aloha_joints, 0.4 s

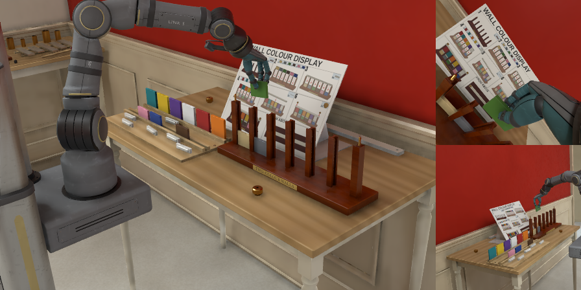R joints 137 -16 109 97 38 42 -44, 530 -121 1020, 4 -11 -99, 100 1 4, 4, tips 13 33 104, 18 50 106, 3 49 106. Torso joints 469. Base. Camera -408 -1139 1461, 56 72 -41, 78 -63 -5
[2.387, -0.287, 1.906, 1.697, 0.655, 0.737, -0.768, 0.05, 0.013, 0.033, 0.104, 0.018, 0.050, 0.106, 0.003, 0.049, 0.106, 0.469, 0.000, 0.000, 0.000]

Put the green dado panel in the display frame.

[2.723, -0.469, 2.005, 1.619, 0.994, 0.813, -1.103, 0.00, 0.013, 0.042, 0.101, 0.017, 0.045, 0.105, 0.003, 0.045, 0.104, 0.469, 0.000, 0.000, 0.000]
